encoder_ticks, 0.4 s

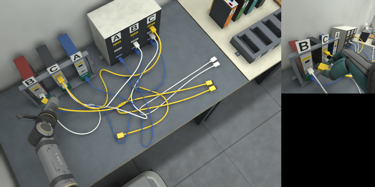R joints 101 -26 105 97 -13 35 105, 585 80 181, 59 25 -77, 38 -92 -1, 6, tips 12 27 104, 13 54 105, 5 38 53. Torso joints 443. Base. Camera 90 -28 1127, 32 -21 -92, -55 -84 0
3196,1757,3245,3148,1900,2448,3239,6,12,27,104,13,54,105,5,38,53,443,0,0,2048

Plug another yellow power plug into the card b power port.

3336,1544,3299,2907,2007,2694,3386,0,17,54,92,18,26,92,5,38,53,443,0,0,2048
